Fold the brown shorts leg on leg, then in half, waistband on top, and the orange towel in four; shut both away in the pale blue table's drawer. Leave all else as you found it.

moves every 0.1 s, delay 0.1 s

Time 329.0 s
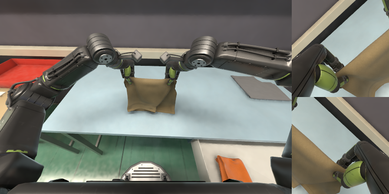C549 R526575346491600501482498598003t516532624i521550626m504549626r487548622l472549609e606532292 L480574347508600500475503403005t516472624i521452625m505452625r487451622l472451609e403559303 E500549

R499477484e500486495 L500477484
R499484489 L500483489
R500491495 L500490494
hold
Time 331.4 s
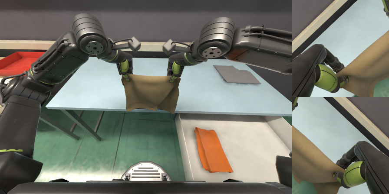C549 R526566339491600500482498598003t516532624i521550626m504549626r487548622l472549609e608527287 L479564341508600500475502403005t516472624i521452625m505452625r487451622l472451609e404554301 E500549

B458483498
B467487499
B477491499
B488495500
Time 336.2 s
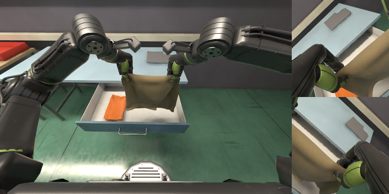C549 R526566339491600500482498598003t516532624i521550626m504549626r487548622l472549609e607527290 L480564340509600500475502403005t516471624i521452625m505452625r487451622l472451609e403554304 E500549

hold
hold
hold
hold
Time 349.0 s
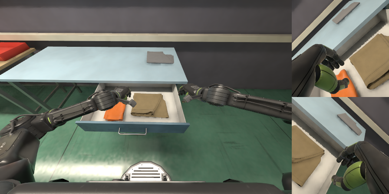C549 R553607346492597521481478596033t515523624i521571625m504571625r487571621l472573609e624551271 L470610344505597525481526405033t515477624i521430625m504429625r488429621l473427609e391582285 E500549

L502510464505497500500e499515487
L502512460506497500500e500518485
L502512461507497500500e503520485
L503514462507496500500e505522484
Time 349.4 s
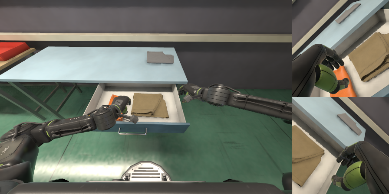C549 R553607346492597521482478596033t515523624i521571625m504571625r487571621l472573609e624551271 L471614330504594533485533407033t515477624i521430625m504429625r488429621l473427609e390588279 E500549

L503517464507496500500e508525482
L503521465508496501500e509526479
L504525466508496501500e509525477
L504527470508496500500e509522476
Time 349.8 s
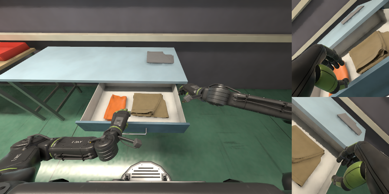C549 R553607346492597521482478596033t515523624i521571625m504571625r487571621l472573609e624551271 L473623313501589545491545411033t515477624i521430625m504429625r488429621l473427609e394602268 E500549

L503530475509496499500e508520477
L504533481509497498500e508517480
L504534486509497498500e508514484
L503529491507498498500
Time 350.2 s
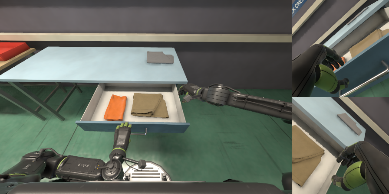C549 R553607346492597521481478596033t515523624i521571625m504571625r487571621l472573609e624551271 L474635304500584555496555416033t515477624i521430625m504429625r488429621l473427609e396608261 E500549

L502522496505498498500
L501512499
hold
hold
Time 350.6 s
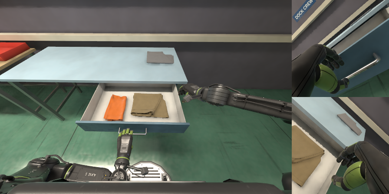C549 R553607346492597521482478596033t515523624i521571625m504571625r487571621l472573609e624552271 L476645302500579561500561421033t515477624i521430625m504429625r488429621l473427609e399612257 E500549

hold
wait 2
L498499500
hold
hold
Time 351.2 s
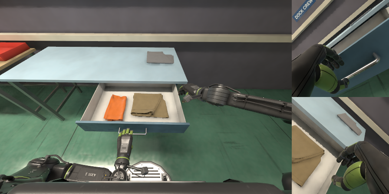C549 R553607346492597521482478596033t515523624i521571625m504571625r487571621l472573609e624552271 L475645302500579561500561421033t515477624i521430625m504429625r488429621l473427609e399611257 E500549

L500499500
hold
L500500500
L499503502
L499507505
L499512509
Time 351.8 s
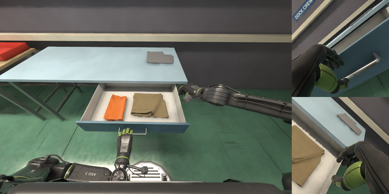C549 R553607346492597521482478596033t515523624i521571625m504571625r487571621l472573609e624552271 L476646304500579561500561421033t515477624i521430625m504429625r488429621l473427609e399611258 E500549

L500515511
L500516512
L500515512e504500507
L500513510501500500500
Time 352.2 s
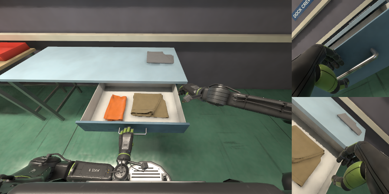C549 R553607346492597521482478596033t515523624i521571625m504571625r487571621l472573609e624551271 L476653309500579561500561421033t515477624i521430625m504429625r488429621l473427609e401612259 E500549

L499509507
L499504502
hold
hold
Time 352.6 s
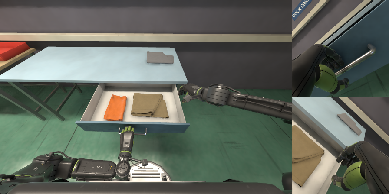C549 R553607346492597521482478596033t515523624i521571625m504571625r487571621l472573609e624552271 L476657311500578562500562422032t515477624i521430625m504430625r488429621l473427609e402612260 E500549

Lt500495500i500505500m500504501r500504500l500505500
hold
Lt500495500i500505500m500505500r500504500l500505500
Lt500496500i500505500m500506500r500504500l500505500
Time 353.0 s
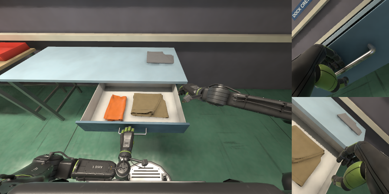C549 R553607346492597521482478596033t515523624i521571625m504571625r487571621l472573609e624552271 L476657311500579562500562421024t515473624i521434625m504433626r488432621l472432609e402612260 E500549

Lt500496500i500505500m500506500r500504500l500505500
Lt500496500i500505500m500506500r500504500l500505500
Lt500496500i500506500m500506500r500504500l500505500
Lt500496500i500506500m500506500r500504500l500505500
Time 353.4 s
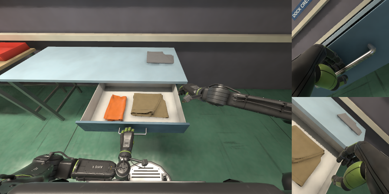C549 R553607346492597521482478596033t515523624i521571625m504571625r487571621l472573609e624552271 L476657311500579562500562421012t515468624i521441626m504441626r488438621l472438609e402612260 E500549

Lt500496500i500506500m500506500r500504500l500505500
Lt500496500i500506500m500506500r500505500l500505500
Lt500496500i500505500r500505500l500505500
Lt500495500r500505500
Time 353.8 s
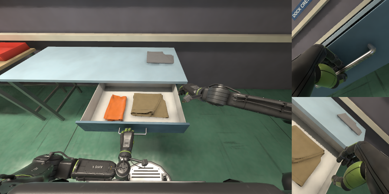C549 R553607346492597521482478596033t515523624i521571625m504571625r487571621l472573609e624552271 L476657311500579562500562421002t515464625i521447626m504448626r488443621l472444609e402612260 E500549

Lt501491497i499506497m500502498r500510500l501502500
Lt502482493i499511495m500504497r500508500
Lt503475488i499515493m500506496r501504498l501502499
Li499512494r501505497
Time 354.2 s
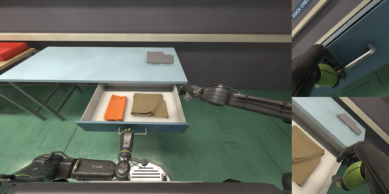C549 R553607346492597521482478596033t515523624i521571625m504571625r487571621l472573609e624552271 L476657311500579562499562421000t516461624i522450625m504451624r487449623l472445609e402612260 E500549

L500498499i498512495
Lt502477490m501503499r500503498
Lr501504498
L500498500500500499500i498513494m501504498l501501500
L500498505
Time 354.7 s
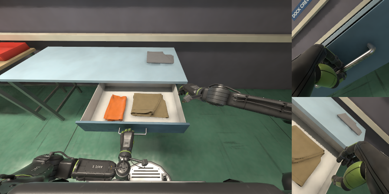C549 R553607346492597521482478596033t515523624i521571625m504571625r487571621l472573609e624551271 L476657311500579562499562421000t515461623i521450625m505452624r487449622l472445609e402612260 E500549

L500497512
L499497521r500502499
L499497528
L500496531
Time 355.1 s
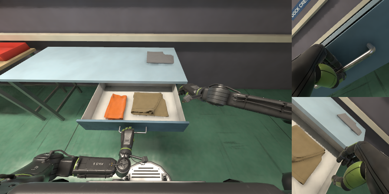C549 R553607346492597521482478596033t515523624i521571625m504571625r487571621l472573609e624552271 L476657316500579561499561421000t515461623i517451624m505454623r488451621l473445609e402612262 E500549

L500496532
L500496531
L499496531
L499496530
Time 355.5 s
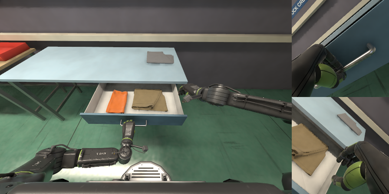C549 R553607346492597521482478596033t515523624i521571625m504571625r487571621l472573609e624552271 L476657328500579561499561421000t515461623i517451624m505454623r487451621l473445609e404610267 E500549

L500496531
L500496531
L500496530
L499496530
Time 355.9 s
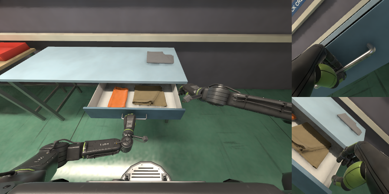C549 R553607346492597521482478596033t515523624i521571625m504571625r487571621l472573609e624552271 L476657341500579562499562421000t515461623i517451624m505454623r487451621l473445609e406609271 E500549

L499496530
L500496530
L500496530
L500496531
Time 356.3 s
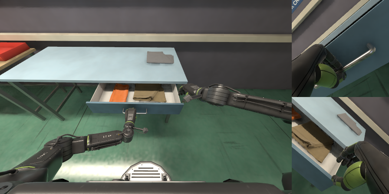C549 R553607346492597521482478596033t515523624i521571625m504571625r487571621l472573609e624552271 L477657354500579562499562421000t515461623i517451624m505454623r487451621l473445609e410608277 E500549

L499496530
L499496530
L500496530
L500496531
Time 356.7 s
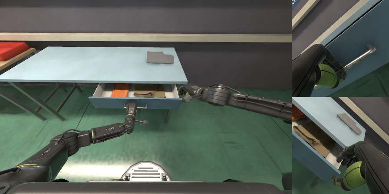C549 R553607346492597521482478596033t515523624i521571625m504571625r487571621l472573609e624551271 L477657365500579562499562421000t515461623i517451624m505454623r487451621l473445609e413607280 E500549

L499496530500500499500
L500496530
L500496529
L500496530
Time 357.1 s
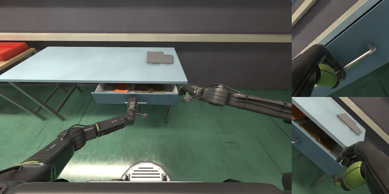C549 R553607346492597521482478596033t515523624i521571625m504571625r487571621l472573609e624551271 L477657379501579561499561421000t514461623i517451624m505454623r487451621l473445609e421605287 E500549

L500496530
L499495530
L499495528
L499495523
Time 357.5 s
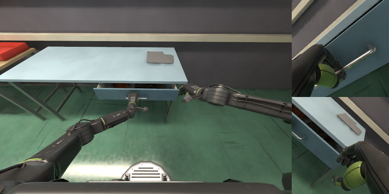C549 R553607346492597521482478596033t515523624i521571625m504571625r487571621l472573609e624551271 L477657392501579561499561421000t515461623i517451624m505454623r487452621l473445609e430603292 E500549

L499495517
L499495509
hold
Ll500502499
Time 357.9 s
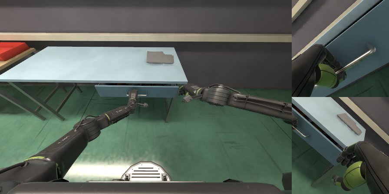C549 R552607346492597521482478596033t515523624i521571625m504571625r487571621l472573609e624551270 L477657397501579561499561421000t515461623i517451624m505454623r487452621l473445609e433602294 E500549

hold
L499496501
L499496502l500501500
L499495504
L499496505
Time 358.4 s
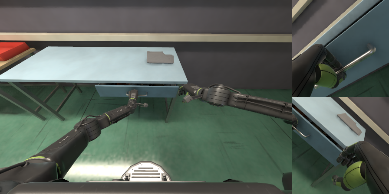C549 R552607346492597521482478596033t515523624i521571625m504571625r487571621l472573609e624551270 L477657398501579562499562421000t515461623i517451624m505454623r487452621l472445609e434602294 E500549

L499496505l501502499
L499495505
L499495505
L499496505l500501500
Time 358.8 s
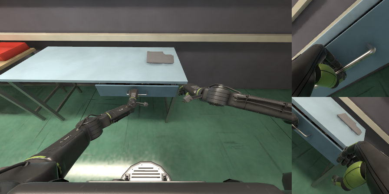C549 R552607346492597521482478596033t515523624i521571625m504571625r487571621l472573609e624551270 L477657400501579562499562421000t515461623i517451624m505454623r487452621l473445609e436601295 E500549

L499496505
L499495505
L499495505
L499496505
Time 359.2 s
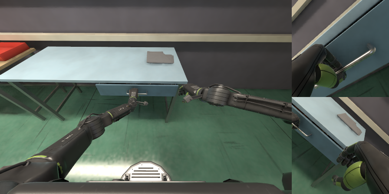C549 R552607346492597521482478596033t515523624i521571625m504571625r487571621l472573609e624551270 L477657402501579562499562421000t515461623i517451624m505454623r487452621l473445609e438600296 E500549

L499496505
L499495505
L499495505
L499495505
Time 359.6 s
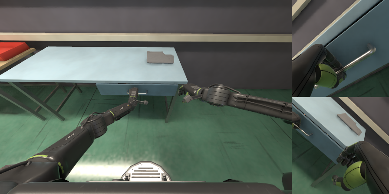C549 R552607346492597521482478596033t515523624i521571625m504571625r487571621l472573609e624551270 L478657404501579562499562421000t515461623i517451624m505454623r487452621l473445609e442599297 E500549

L499495505
L499495505
L499495505
L499495504
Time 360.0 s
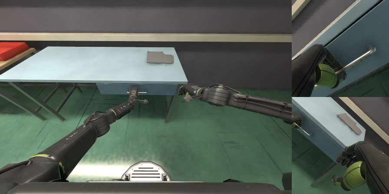C549 R552607346492597521482478596033t515523624i521571625m504571625r487571621l472573609e624551270 L478657406501579562499562421000t515461623i517451624m505454623r487452621l473445609e445598298 E500549

L499495504
L499495505
L499496505
L499496505
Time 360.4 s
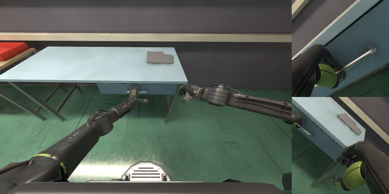C549 R552607346492597521482478596033t515523624i521571625m504571625r487571621l472573609e624551270 L478657408501579562499562421000t515461623i517451624m505454623r488452620l473445609e449596299 E500549

L499494505e534489502
L498492504l500501500e524491501
L499498498500500500500e490502500
Le484504501
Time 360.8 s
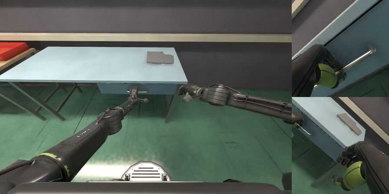C549 R552607346492597521482478596033t515523624i521571625m504571625r487571621l472573609e624551271 L478658409501579561499561421000t514462623i517452624m505454623r488452620l473446609e456594299 E500549

Ll500501500
hold
hold
Ll500501499
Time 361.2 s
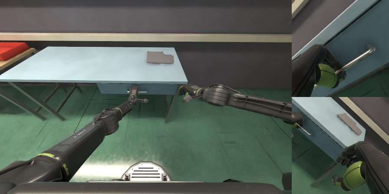C549 R552607346492597521482478596033t515523624i521571625m504571625r487571621l472573609e624552270 L478658408501579561499562421000t514461623i517451624m505454623r488452620l473446609e455595299 E500549

L499498498
hold
hold
hold
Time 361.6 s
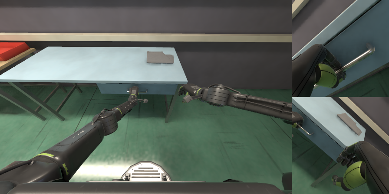C549 R552607346492597521482478596033t515523624i521571625m504571625r487571621l472573609e624551270 L478658408501579561499561421000t514460623i517451624m505454623r488452620l473446609e454595299 E500549

hold
hold
Ll500501500
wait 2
Lt503485494i502507497m500497500r500496501l500497500
Lt501501499i503493500m499491501r500488502l499492500
Lt501514501i503482501m499480502r500484501l500484500
Lt500517502i501482501m499483502r500482500
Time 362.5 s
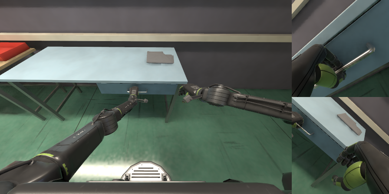C549 R552607346492597521482478596033t515523624i521571625m504571625r487571621l472573609e624551270 L478658408501579561499562421000t515461623i519448624m504448623r488445622l472441609e454595299 E500549

Lt500515501i501486501m500486501r500488500l500491500
Lt500506500m500489501l500496500
Lm500488502
Lm500488503r500498500
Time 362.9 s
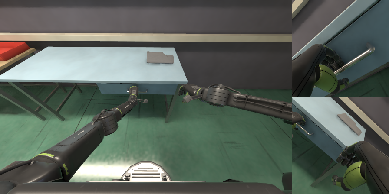C549 R552607346492597521482478596033t515523624i521571625m504571625r487571621l472573609e624552271 L478658408501579561499561421028t515477624i521430625m504436623r488430621l472428609e454595299 E500549

Lm500487503
Lm500486504r500499500
Lm500485504
L500497499m500484504
L501496496m500484503
L500489495m500484503e473513493
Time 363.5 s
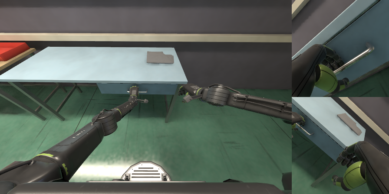C549 R552607346492597521482478596033t515523624i521571625m504571625r487571621l472573609e624552271 L478658408501579562500562421030t515477624i521430625m504433625r488429621l472428609e453596299 E500549

L497482493500500500500m500487502
L495476488
L497474481500500501500m500495500
L497474476m500507499
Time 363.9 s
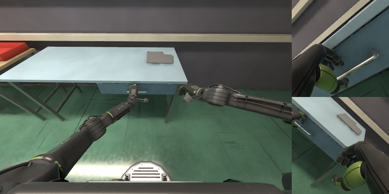C549 R552607346492597521481478596033t515523624i521571625m504571625r487571621l472573609e624552270 L477649402500579562500562421037t515477624i521430625m504418627r488429621l472428609e435603293 E500549

L496475474m500511498
L493477474499500500500
L491478474498501500500m500505499e469499491
L489480473497502500500e468495491
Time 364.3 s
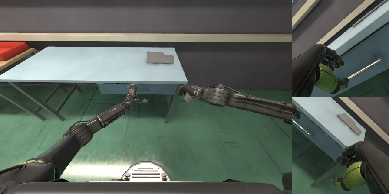C549 R552607346492597521481478596033t515523624i521571625m504571625r487571621l472573609e624552270 L475639391500580560499560420032t515477624i521430625m504429625r488429621l472428609e421605287 E500549

L487482472496502500500e468493491
L485483471494503500500
L484484471494503500500
L483483472494503500500
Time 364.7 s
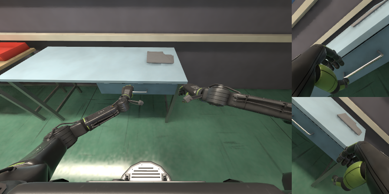C549 R553607346492597521481478596033t515523624i521571625m504571625r487571621l472573609e624552270 L470632380502583555496555417032t515477624i521430625m504430625r488429621l472428609e410602284 E500549

L483484472494503501500
L483484473495503501500
L483485473495503500500
L483485473495503500500e473481489
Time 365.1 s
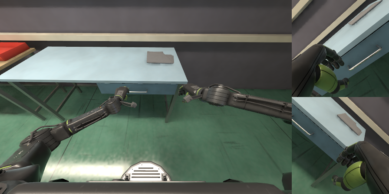C549 R553607346492597521482478596033t515523624i521571625m504571625r487571621l472573609e624552271 L463626367504587548492549413032t515477624i521430625m504430625r488429621l472428609e397597279 E500549

L482486473495504500500
L481486473495504500500
L481486473495503501500
L481487473494503501500
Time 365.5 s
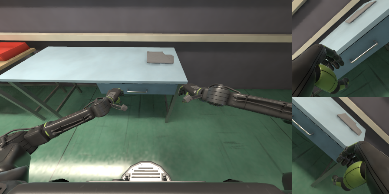C549 R553607346492597521481478596033t515523624i521571625m504571625r487571621l472573609e624552271 L456620355506591542486542410032t515477624i521430625m504430625r488429621l472428609e385589272 E500549

L482488475495504500500
L485490480496503500500
L489493485497502500500
L495496493
